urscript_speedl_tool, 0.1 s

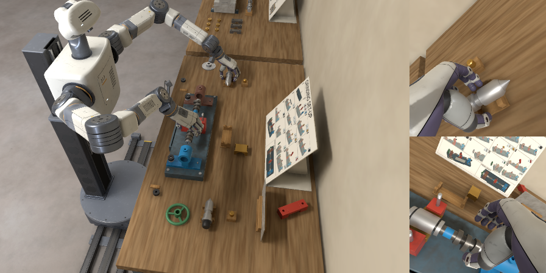R -67 997 964, 3 99 16, 99 0 -15, 61, tips 15 9 124, 21 84 125, 4 85 125, -13 84 122, -27 87 109. L 131 1114 1458, 0 100 0, -99 0 14, 49, tips 15 -15 124, 24 -79 125, 7 -79 125, -10 -40 66, -21 -39 60. Base. Camera 1145, 0 74 68, 100 0 0

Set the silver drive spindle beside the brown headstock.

speedl(in_tool([0.000, 0.000, 0.000, 0.00, 0.00, 0.00]), a=5) # right
rq_move(94) # right
set_thumb([0.000, 0.000, 0.000]) # right
set_index([0.000, 0.000, 0.000]) # right
set_middle([0.000, 0.000, 0.000]) # right
set_ring([0.000, 0.000, 0.000]) # right
set_little([0.000, 0.000, 0.000]) # right
speedl(in_tool([0.000, 0.000, 0.000, 0.00, 0.00, 0.00]), a=5) # left
rq_move(152) # left
set_thumb([0.000, 0.000, 0.000]) # left
set_index([0.000, 0.000, 0.000]) # left
set_middle([0.000, 0.000, 0.000]) # left
set_ring([0.000, 0.000, 0.000]) # left
set_little([0.000, 0.000, 0.000]) # left
set_base([0.000, 0.000, 0.00])
